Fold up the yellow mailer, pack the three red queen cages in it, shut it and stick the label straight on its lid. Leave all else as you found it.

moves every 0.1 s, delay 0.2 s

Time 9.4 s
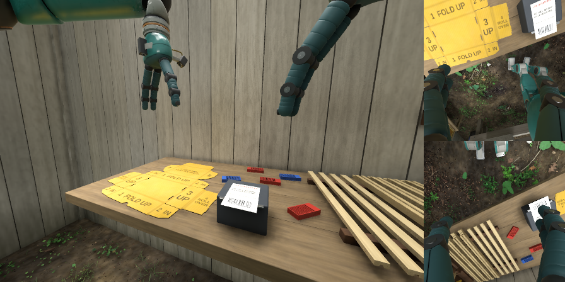C508 R540491282500600501430499571126t500425646i512574647m488574647e587456231 L470485339499600500570500429126t500575645i512426647m488426647e401444317 E546508

B495528514
B495531516
B494534517
B493535518
B493536518
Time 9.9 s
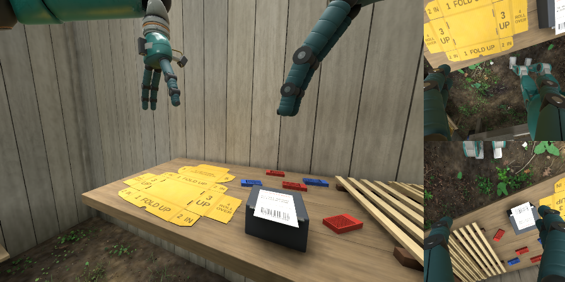C508 R540491282500600501430499571126t500425646i512574647m488574647e587456232 L470485339499600499570500429126t500575645i512426647m488426647e399444317 E546508

B493537519
B493537518
B494536518
B494535518
B494534517
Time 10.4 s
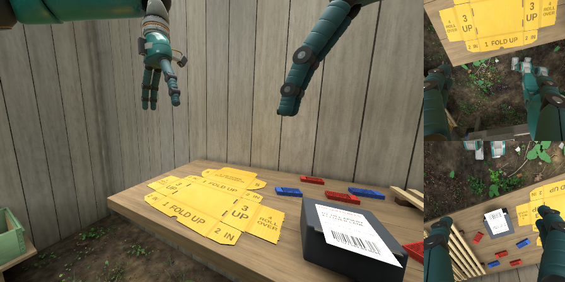C508 R540491282500600501430499571126t500425646i512574647m488574647e588456230 L470485339499600499570500429126t500575645i512426647m488426647e402444316 E546508

B494531516
B495528515
B495525513
B496521510
B497517508
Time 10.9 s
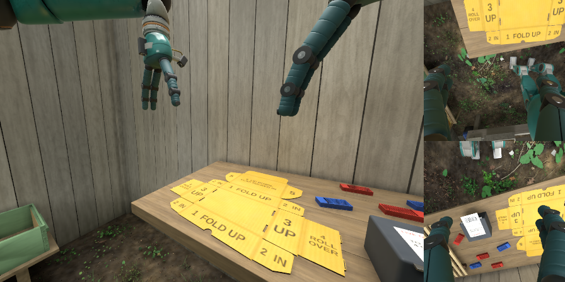C508 R540491282500600501430500571126t500425646i512574647m488574647e588456231 L470485339499600499570500429126t500575645i512426647m488426647e401444316 E546508

B498513507
B499508504
B499504502
hold
hold
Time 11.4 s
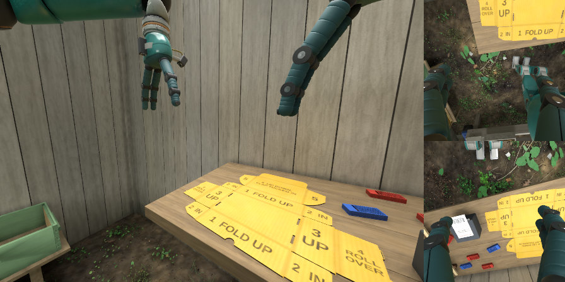C508 R540491282500600501430500571126t500425646i512574647m488574647e589456230 L470485339499600499570500429126t500575645i512426647m488426647e402444316 E546508

B500502501
B500504502
B499504502
B499505502
B499506503
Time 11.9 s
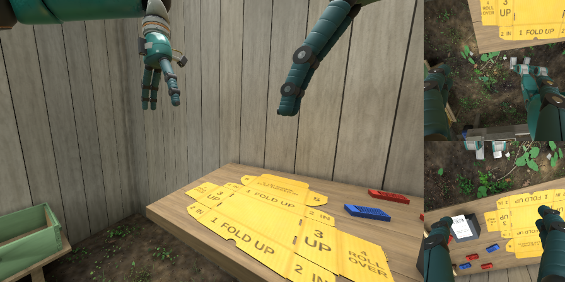C508 R540491282500600501430499571126t500425646i512574647m488574647e588456230 L470485339499600499570500429126t500575645i512426647m488426647e402444316 E546508

B499506503
B499507503
B499508504
B499509505
B498509505
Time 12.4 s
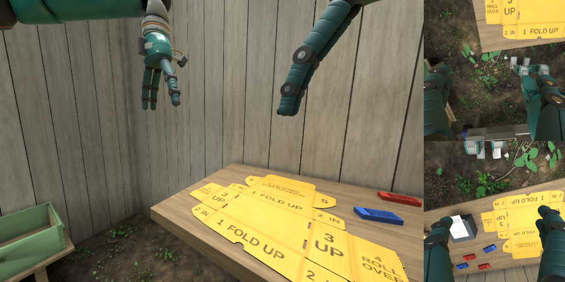C508 R540491282500600501430499571126t500425646i512574647m488574647e588456230 L470485339499600499570500429126t500575645i512426647m488426647e401444316 E546508

B498509504
B498510505
B498510505
B498510505
B499510505
